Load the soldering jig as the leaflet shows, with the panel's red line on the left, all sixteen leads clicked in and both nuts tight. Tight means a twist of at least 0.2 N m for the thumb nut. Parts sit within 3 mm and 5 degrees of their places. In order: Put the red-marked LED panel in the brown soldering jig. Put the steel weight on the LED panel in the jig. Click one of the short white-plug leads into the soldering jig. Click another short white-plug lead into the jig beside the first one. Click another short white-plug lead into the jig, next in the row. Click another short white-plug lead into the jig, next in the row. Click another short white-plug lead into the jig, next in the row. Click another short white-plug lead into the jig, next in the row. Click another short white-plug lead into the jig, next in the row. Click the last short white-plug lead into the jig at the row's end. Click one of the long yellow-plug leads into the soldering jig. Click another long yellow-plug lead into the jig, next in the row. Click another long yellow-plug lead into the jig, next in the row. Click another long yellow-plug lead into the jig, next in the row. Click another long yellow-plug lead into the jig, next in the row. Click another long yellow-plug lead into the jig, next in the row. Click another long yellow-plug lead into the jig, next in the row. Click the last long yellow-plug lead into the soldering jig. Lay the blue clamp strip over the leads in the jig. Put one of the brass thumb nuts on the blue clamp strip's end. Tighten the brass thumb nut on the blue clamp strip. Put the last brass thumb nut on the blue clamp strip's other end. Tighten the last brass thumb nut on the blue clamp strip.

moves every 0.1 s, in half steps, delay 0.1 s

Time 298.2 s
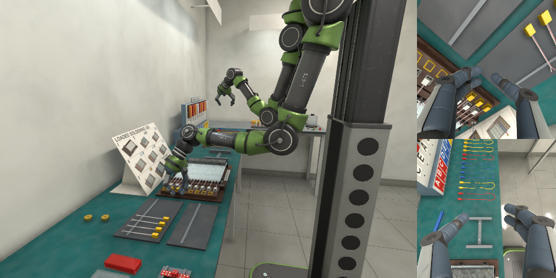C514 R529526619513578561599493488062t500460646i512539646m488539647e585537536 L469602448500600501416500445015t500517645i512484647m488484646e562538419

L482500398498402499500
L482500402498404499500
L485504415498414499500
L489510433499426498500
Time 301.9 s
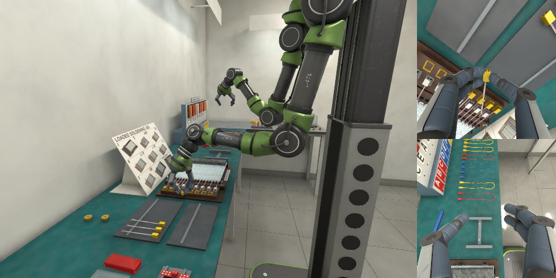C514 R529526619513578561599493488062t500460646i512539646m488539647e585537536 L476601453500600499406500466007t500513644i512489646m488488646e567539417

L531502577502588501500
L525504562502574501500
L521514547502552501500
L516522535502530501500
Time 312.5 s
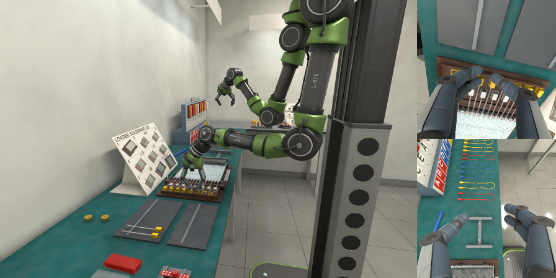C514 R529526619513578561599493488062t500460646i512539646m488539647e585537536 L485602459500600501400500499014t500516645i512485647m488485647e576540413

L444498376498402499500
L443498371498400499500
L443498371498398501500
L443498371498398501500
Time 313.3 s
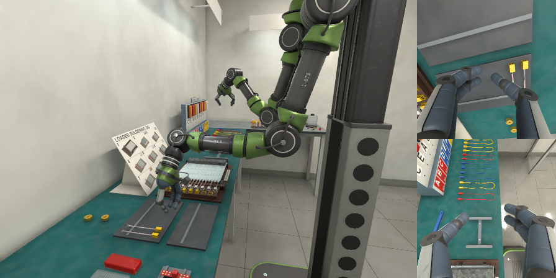C514 R529526619513578561599493488062t500460646i512539646m488539647e585537536 L466602419500600501456501410015t500516645i512484647m488484647e560538415

L475522439498448499500
L484532459
L492528475
hold
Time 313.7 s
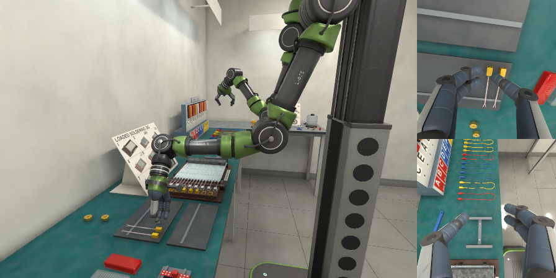C514 R529526619513578561599493488062t500460646i512539646m488539647e585537536 L462606409500600501483501401015t500516645i512484647m488484647e550535414

hold
hold
hold
L498510501500498500500
L496522501500496500500
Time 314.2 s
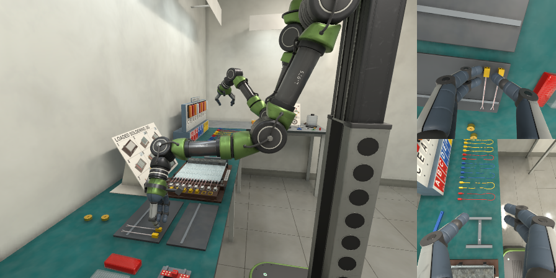C514 R529526619513578561599493488062t500460646i512539646m488539647e585537535 L461607408500600500484500401015t500516645i512484647m488484647e549535414

L495526503
L498524501
L499516502
L501510502t500497501i500505500m500504500
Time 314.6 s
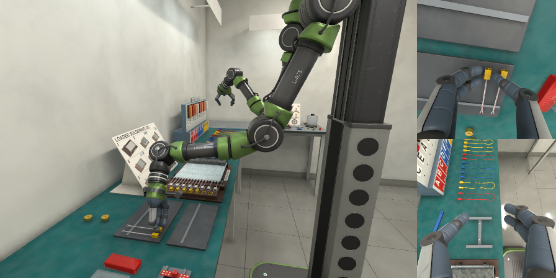C514 R529526619513578561599493488062t500460646i512539646m488539647e585537536 L460611409500600500485500401015t500516645i512484647m488484647e546534414

L502506499t500496501i500506500m500505500
L502502494t500496500m500505500
L502500492i500502499m500502499
L502498494t500494497i500505498m500504498
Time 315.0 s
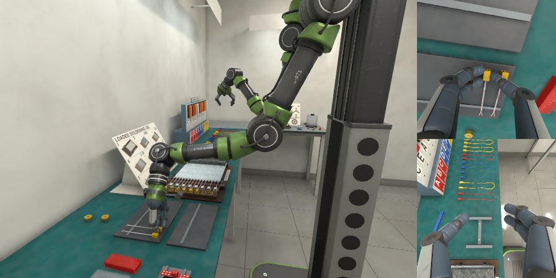C514 R529526619513578561599493488062t500460646i512539646m488539647e585537536 L460612409500600500485500401009t500514646i512488647m488488647e546533415

L501488496t500490495i500507496m500507497
L501476498t500490495i500508496
L502458499t500490496i500509497m500509497
L504450501500502500500
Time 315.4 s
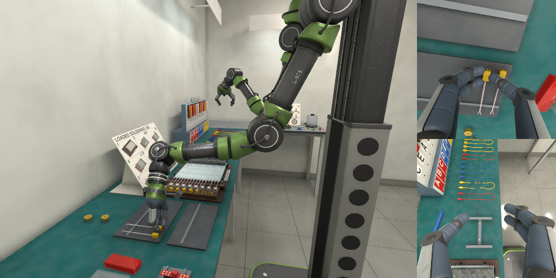C514 R529526619513578561599493488062t500460646i512539646m488539647e585537536 L460610408500600500485500401007t500512645i512489646m488488646e546534414

L511448511500508500500t500494498i500506498m500506498
L519456528500518500500
L534472550500540500500
L547484572500560500500
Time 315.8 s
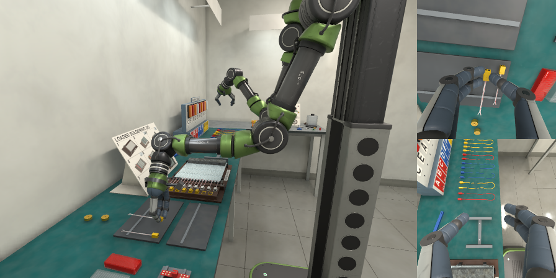C514 R529526619513578561599493488062t500460646i512539646m488539647e585537536 L462602411500600500480500402007t500513645i512489647m488488646e550535414

L560494593500580500500
L571496608500592500500
L577498616500598500500t500492497i500507497m500507497
L578498618500600500500t500491497
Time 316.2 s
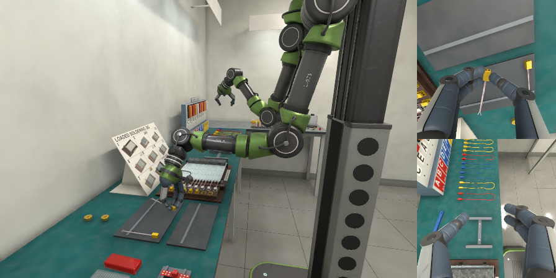C514 R529526619513578561599493487062t500460646i512539646m488539647e585537536 L471601426500600500440500420007t500513645i512489647m488488646e563538415

L578500620502600501500t500490496i500508497m500508497
L578500620502600501500
L578500620502598501500
L575500615502596501500
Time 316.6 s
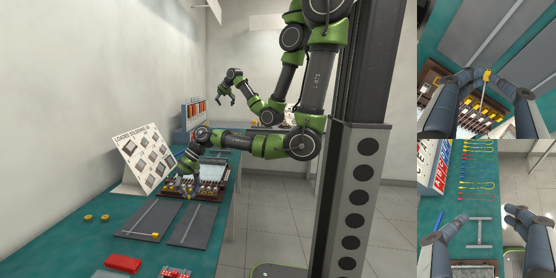C514 R529526619513578561599493487062t500460646i512539646m488539647e585537536 L484601446500600499406500465007t500513645i512489646m488488646e576540412

L565502600502588499500
L553506582502578499500
L540516560502554499500
L528522543504534499500
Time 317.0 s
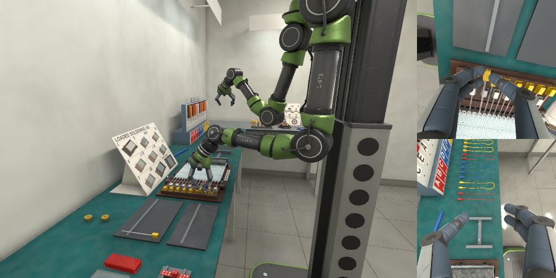C514 R529526619513578561599493488062t500460646i512539646m488539647e585537536 L494602462500600499401500513007t500513645i512489646m488488646e581540409

L519520524
L510512511t500494498i500505498m500506498
hold
hold
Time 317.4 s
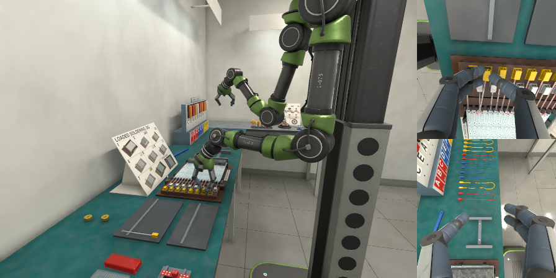C514 R529526619513578561599493488062t500460646i512539646m488539647e585537536 L497605466500600500403500523007t500513645i512489646m488488646e582540409

hold
hold
L498500499500488500500
L498504501499480502500
L497506503499480502500
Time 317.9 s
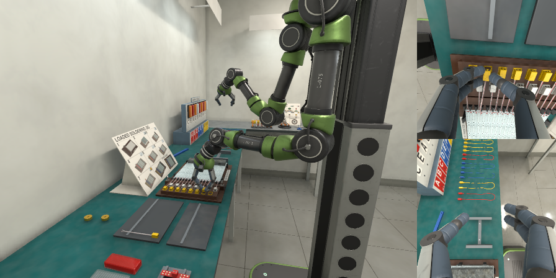C514 R529526619513578561599493488062t500460646i512539646m488539647e585537536 L497605466500600500402500520007t500513645i512489646m488488646e582540409

L499508502
L500508500
L502510499
L502512499
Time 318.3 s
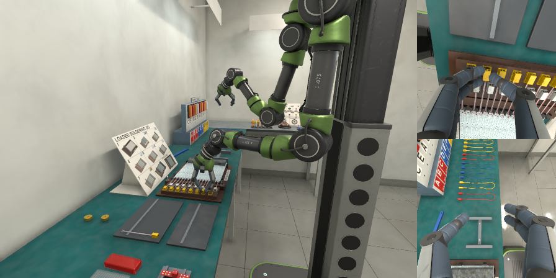C514 R529526619513578561599493488062t500460646i512539646m488539647e585537536 L496606467499600500401499513007t500513645i512489646m488488646e581540410

L502514499
hold
hold
Lt500492497i500506498m500507497
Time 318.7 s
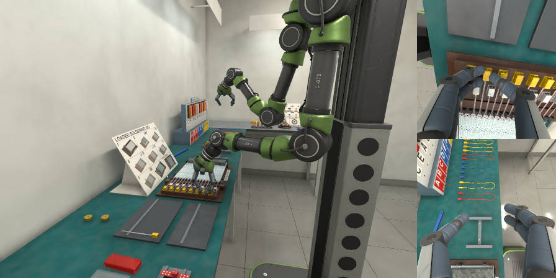C514 R529526619513578561599493488062t500460646i512539646m488539647e585537536 L496608467499600500401499513007t500513645i512489646m488488646e580540410

Lt500491497i500507498m500508497
Lt500490496i500508497
Lm500508497
L501500498t500495498i500504498m500504498
L501496498t500501500i500500501m500501500
L501490498t500502500i500498500m500499500
L502480499t500503500i500497500m500497500
L498470491500496500500
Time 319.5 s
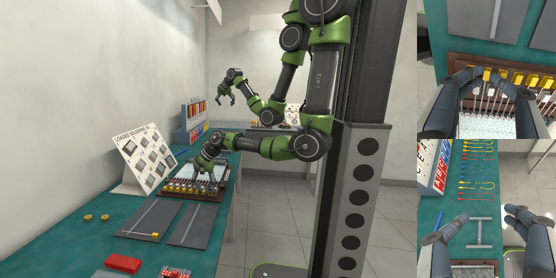C514 R529526619513578561599493488062t500460646i512539646m488539647e585537536 L496607467500600500401499513010t500514645i512487647m488487647e580540410

L490466477500488500500i500498500
L477470453500472500500t500501500i500498500
L461480428500452500500t500501500
L448490401501434498500
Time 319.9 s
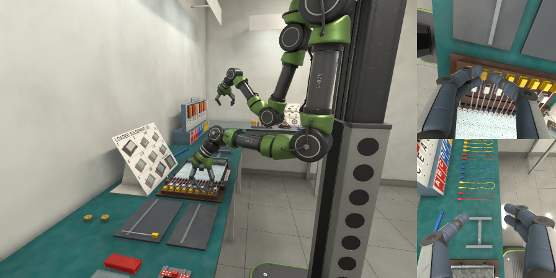C514 R529526619513578561599493488062t500460646i512539646m488539647e585537536 L494602463500600500400500505014t500516645i512485647m488485646e581540410

L434496381500418500500m500499500
L428498367500410500500
L423498360498404499500
L424498356498404499500
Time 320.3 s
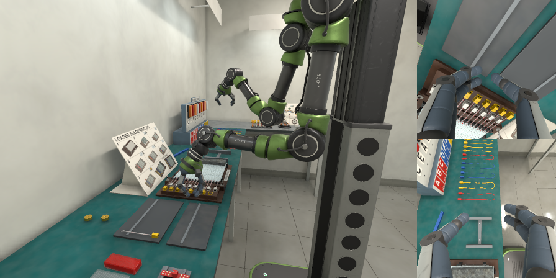C514 R529526619513578561599493488062t500460646i512539646m488539647e585537536 L483602444500600501408501461016t500517645i512484647m488484646e578540411

L422498355498404499500
L424498356498404501500
L424498358498406501500
L431502370498412499500
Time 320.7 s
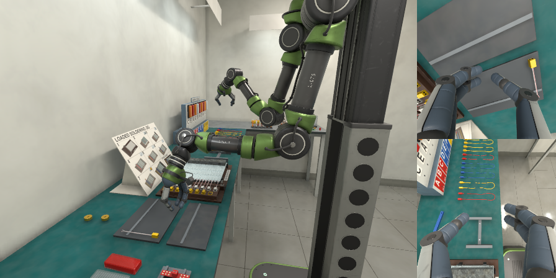C514 R529526619513578561599493488062t500460646i512539646m488539647e585537536 L471602421500600501441501419016t500517645i512484647m488484646e567539414

L442506390498420499500
L457516418498438499500
L473528445
L486530467498484499500
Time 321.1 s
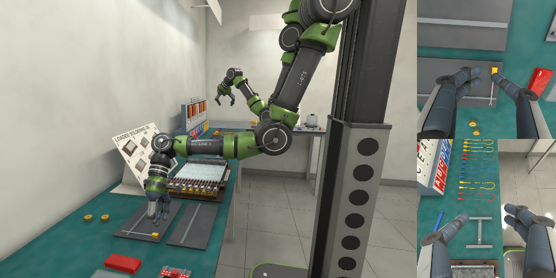C514 R529526619513578561599493488062t500460646i512539646m488539647e585537536 L461603404500600501480501402016t500517645i512484647m488484646e552536413

L494522484
hold
hold
hold
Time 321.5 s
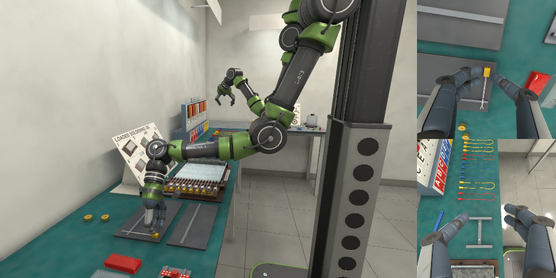C514 R529526619513578561599493488062t500460646i512539646m488539647e585537535 L460607401500600500484500401016t500517645i512484647m488484646e547534412

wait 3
L502498501
hold
hold
L500512500
L499522502500498500500
L499528502
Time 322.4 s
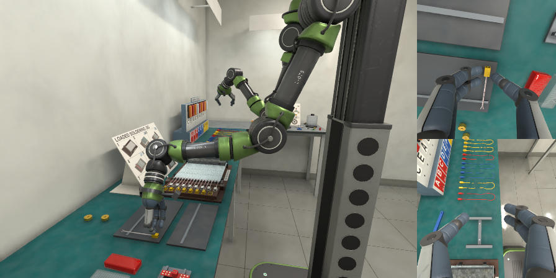C514 R529526619513578561599493488062t500460646i512539646m488539647e585537536 L460608401500600500484500401016t500517645i512484647m488484646e547534412

L499524502
L501516502
L501510502t500496500i500504500m500503500
L501504498i500505500m500504500
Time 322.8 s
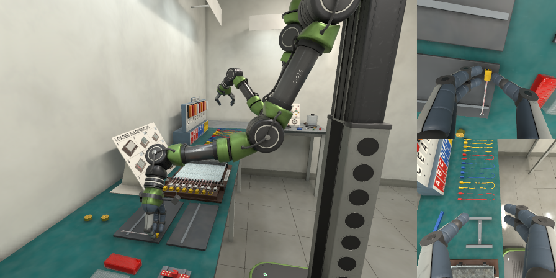C514 R529526619513578561599493488062t500460646i512539646m488539647e585537536 L459612402500600500485500401016t500517645i512484647m488484646e545533412

L502502492t500496500i500505500m500504500
Lt500496500i500504500m500504500
L502498494t500498499i500502499m500501499
L503488497t500494497i500505497m500504498
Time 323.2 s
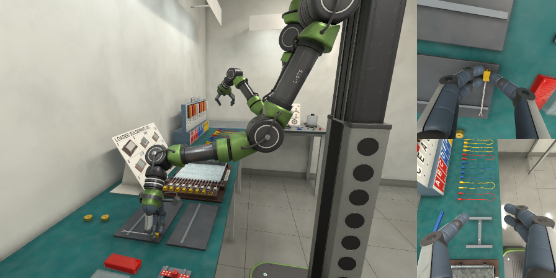C514 R529526619513578561599493488062t500460646i512539646m488539647e585537536 L459612401500600500485500401009t500513646i512488647m488487647e545533412

L502476499t500490495i500508496m500507497
L502460499
L501450502
L511448513500508500500m500507497
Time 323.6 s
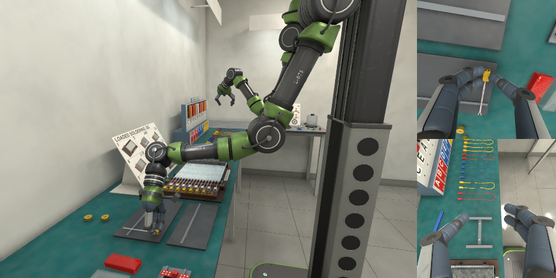C514 R529526619513578561599493488062t500460646i512539646m488539647e585537536 L459608401500600500485500401007t500512644i512488646m488487646e546534412

L521456528500518500500
L541470554500540500500
L558484579500560500500
L576492605500580500500
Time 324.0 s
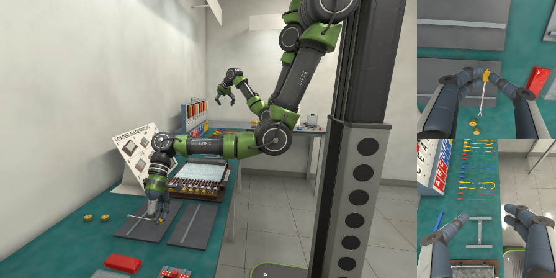C514 R529526619513578561599493488062t500460646i512539646m488539647e585537536 L463602406500600500472500404007t500512644i512488646m488487646e552536413

L588496621500592500500
L594498628502598501500
L596500631502600501500
L596500631502600501500
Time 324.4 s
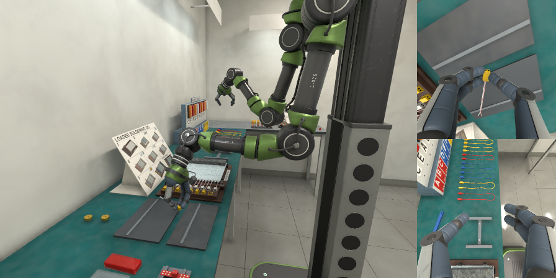C514 R529526619513578561599493487062t500460646i512539646m488539647e585537536 L477601426500600500429500430007t500512644i512488646m488487646e569540413

L595500633502600501500
L593500632502598501500
L592500628502596501500
L582502613502588499500
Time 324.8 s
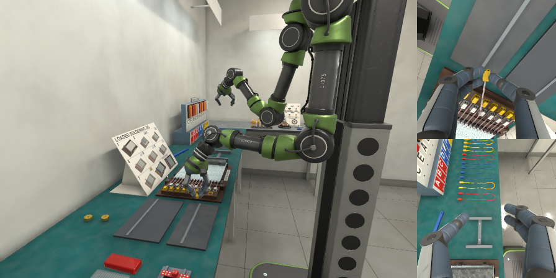C514 R529526619513578561599493487062t500460646i512539646m488539647e585537536 L492601448500600499402499478007t500512644i512488646m488487646e583540409

L569506593502578499500
L549516567502554499500
L533522546502532499500
L520520526502514499500
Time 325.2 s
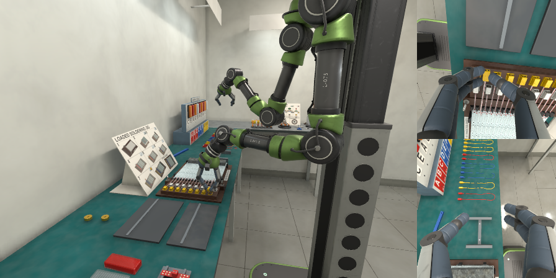C514 R529526619513578561599493488062t500460646i512539646m488539647e585537536 L503602462500600499402500519007t500512644i512488646m488487646e587540405

hold
hold
hold
L502500499502500501500
hold
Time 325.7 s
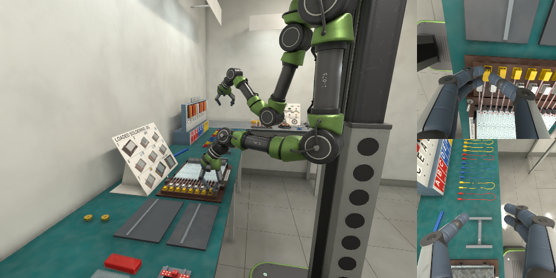C514 R529526619513578561599493488062t500460646i512539646m488539647e585537536 L504605465500600500403500523007t500512644i512488646m488487646e586540405

hold
hold
L498502499500492500500
L496504501500484500500
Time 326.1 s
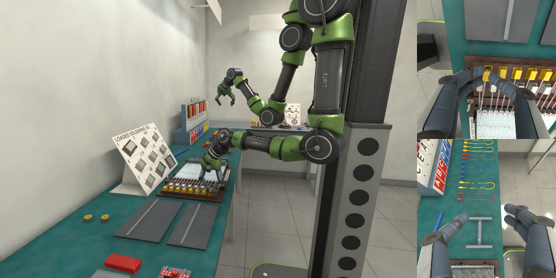C514 R529526619513578561599493488062t500460646i512539646m488539647e585537536 L504605465500600500403500523007t500512644i512488646m488487646e587540404

L496506501500484500500
L498508499
L500510500
L501510498
